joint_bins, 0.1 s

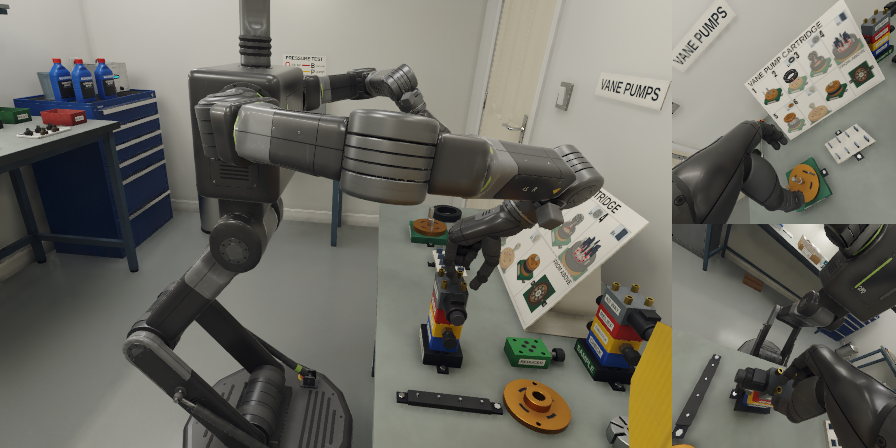R joints 98 44 -106 78 126 -103 -128, 422 -271 173, -1 1 -100, -95 32 1, 7, tips 15 31 124, 15 62 126, 7 44 74, -10 40 66, -21 39 59. L joints 95 58 -84 132 62 -84 73, 414 190 247, 0 0 -100, -100 2 0, 72, tips 15 -3 125, 23 -90 126, 6 -91 126, -10 -40 66, -22 -39 59. Torso joints 316. Base. Camera 245 -865 530, -7 91 -41, 99 9 4

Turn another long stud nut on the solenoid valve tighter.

128 128 128 128 128 128 128 21 128 128 128 128 128 128 128 128 128 128 128 128 128 128 128 128 128 128 128 128 128 128 193 128 128 128 128 128 128 128 128 128 128 128 128 128 128 128 128 128 128 128
